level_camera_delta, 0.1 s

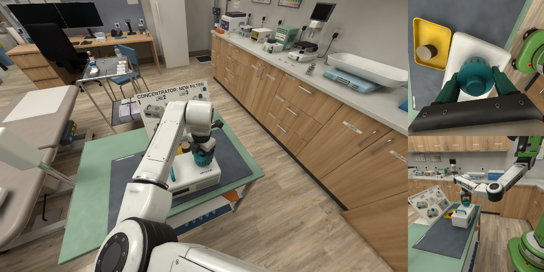R -9 481 319, 0 100 0, 77 0 -64, 69. Camera 655, 0 74 67, 100 0 0

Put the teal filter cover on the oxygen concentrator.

R500501500500556500491
